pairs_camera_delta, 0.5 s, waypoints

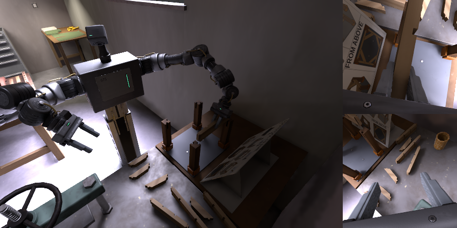R -306 108 659, 71 55 44, -1 63 -78, 70. L 246 65 977, -33 89 31, -66 -45 60, 20. Base. Camera 1801, -4 -78 -63

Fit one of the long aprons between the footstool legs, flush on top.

R: position x=+0 y=+0 z=+0 | L: position x=+5 y=+8 z=+15 rotation rx=+0.2 ry=+0.8 rz=+0.2 grip=-20 | base forward=+0 left=+0 turn_left=+0.0
